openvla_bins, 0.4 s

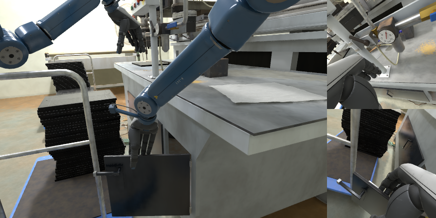R -117 194 779, -15 98 11, -15 -14 98, 64, tips 21 24 176, 30 110 177, 6 109 178, -18 111 173, -39 113 155. L -158 -293 989, 4 95 30, -57 26 -78, 136, tips 21 15 175, 30 -148 177, 6 -149 178, -18 -150 173, -40 -147 146. Camera 978, -4 -95 -30

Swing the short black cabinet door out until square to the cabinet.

143 139 92 127 90 112 119 128 128 128 128 128 128 128 128 128 128 128 128 128 128 128 128 128 128 128 128 128 255 128 128 128 128 128 128 128 128 128 128 128 128 128 128 128
